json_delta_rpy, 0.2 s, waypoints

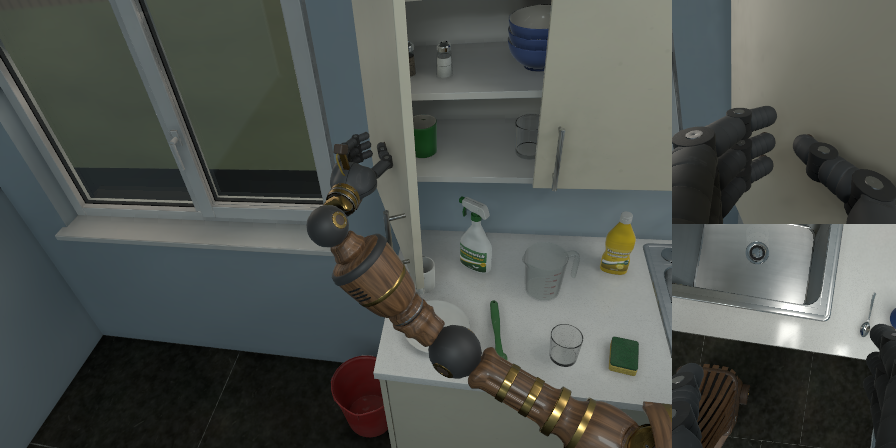R 417 -371 1253, 41 1 -91, 22 -97 9, 126, tips 0 -75 145, 23 74 147, 0 74 147, -23 74 147. L 502 746 1623, 98 -18 7, -18 -98 2, 13, tips 0 17 145, 23 -15 147, 0 -15 147, -23 -15 147. Camera -410 511 2221, 72 27 -64, 23 -96 -15

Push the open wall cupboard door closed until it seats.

{"right": {"position": {"x": 1.6, "y": -0.3, "z": -0.7}, "rotation": {"roll": 0.0, "pitch": 0.1, "yaw": 0.0}}, "left": {"position": {"x": 34.1, "y": -22.4, "z": 0.5}, "rotation": {"roll": 0.3, "pitch": 0.3, "yaw": -0.3}, "thumb": {"thumb_x": 0.0, "thumb_y": 0.6, "thumb_z": 0.4}, "index": {"index_x": 0.0, "index_y": 0.0, "index_z": 0.3}, "middle": {"middle_x": 0.0, "middle_y": 0.0, "middle_z": 0.2}, "ring": {"ring_x": 0.0, "ring_y": 0.0, "ring_z": 0.3}}}
